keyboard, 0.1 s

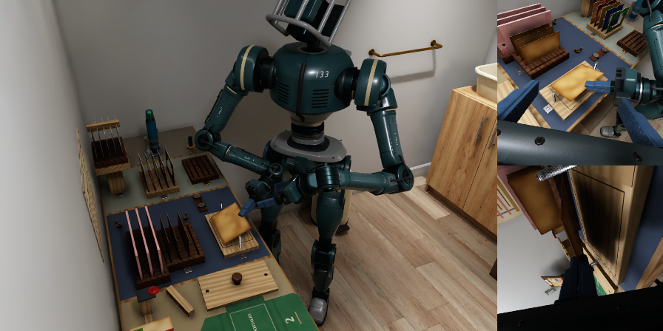R -28 909 1076, -59 33 -74, 34 93 15, 0. L 63 757 987, -73 57 38, 50 7 86, 110. Base. Camera 980, 0 55 84, 100 1 0

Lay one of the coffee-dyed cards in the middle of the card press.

R> a1 f3 s1
